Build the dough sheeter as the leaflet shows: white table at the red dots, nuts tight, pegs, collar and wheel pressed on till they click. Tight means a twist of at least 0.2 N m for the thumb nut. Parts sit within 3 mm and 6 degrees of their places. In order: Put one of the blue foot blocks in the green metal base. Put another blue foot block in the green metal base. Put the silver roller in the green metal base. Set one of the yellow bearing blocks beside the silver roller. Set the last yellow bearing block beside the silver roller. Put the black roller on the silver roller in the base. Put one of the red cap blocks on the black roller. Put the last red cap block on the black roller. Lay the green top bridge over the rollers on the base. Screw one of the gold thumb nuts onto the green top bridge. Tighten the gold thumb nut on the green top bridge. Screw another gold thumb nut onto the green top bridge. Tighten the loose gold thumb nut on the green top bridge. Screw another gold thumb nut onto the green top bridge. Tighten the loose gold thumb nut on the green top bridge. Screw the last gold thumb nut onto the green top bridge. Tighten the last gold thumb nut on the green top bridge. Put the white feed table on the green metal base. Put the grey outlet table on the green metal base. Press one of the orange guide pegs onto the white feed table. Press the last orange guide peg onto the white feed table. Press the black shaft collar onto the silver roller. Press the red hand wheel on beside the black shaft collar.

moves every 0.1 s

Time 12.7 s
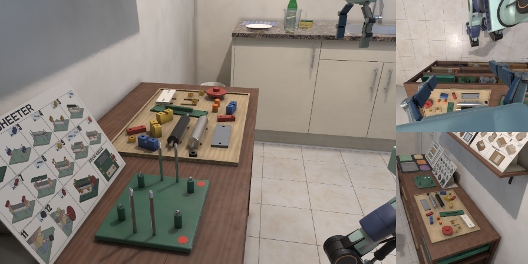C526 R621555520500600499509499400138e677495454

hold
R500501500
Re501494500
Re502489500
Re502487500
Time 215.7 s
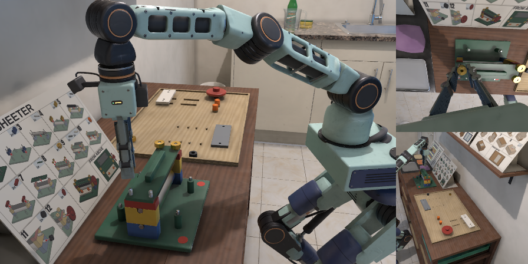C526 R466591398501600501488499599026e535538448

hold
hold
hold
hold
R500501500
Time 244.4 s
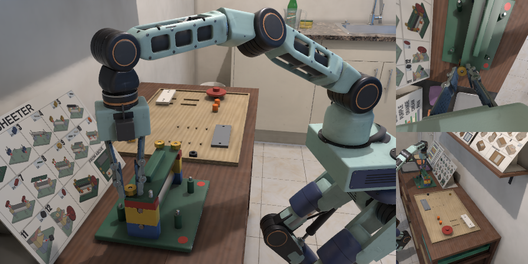C526 R466602396500600500598500518024e537534448

R500499499500557500500
R500498499500556500500
R499498499499556500500
R499498499499556500500
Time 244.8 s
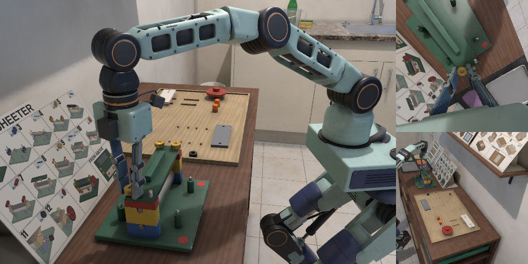C526 R466602396500600500579500439024e538533446

R499498499499556500500
R499498499499556500500
R499498499499556500500
R499498499499557501500e502498498
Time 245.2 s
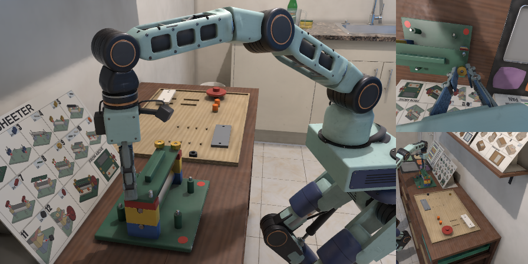C526 R466602396500600501508501400024e540533443

R499498499499556501500
R499498500499556500500
R499498500499556500500
R499498500499553501500
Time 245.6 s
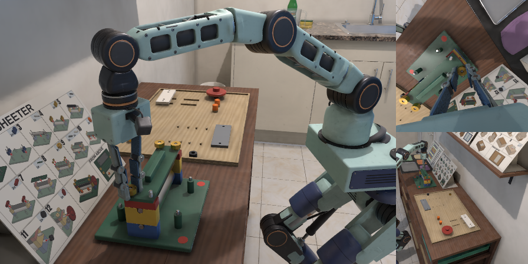C526 R466602396501600500432501427024e540533442

R499498500500544501500
R500498500500530501500
R500498500500516501500
hold
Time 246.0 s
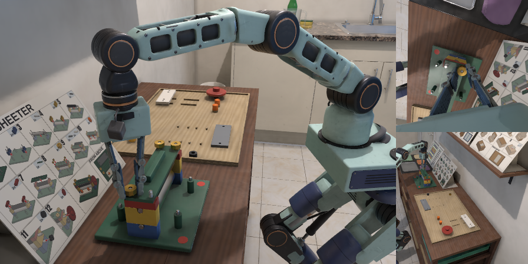C526 R466602396501600500406501466024e541533440

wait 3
R500497499
hold
hold
R500496499500514501500
R500496499500525501500
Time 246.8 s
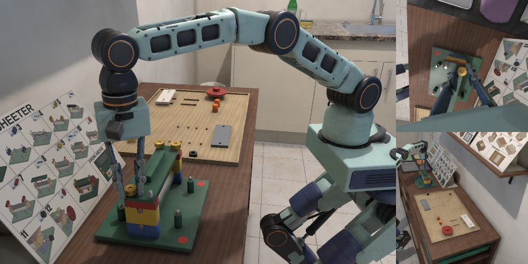C526 R466602396501600500403501474024e542533440

R500496499500519501500
hold
hold
R500496499500514501500
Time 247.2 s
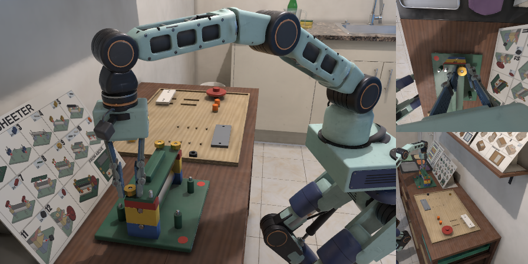C526 R466603396501600501401501489024e542533440

R500496499500525501500
R500496499500520501500
hold
hold
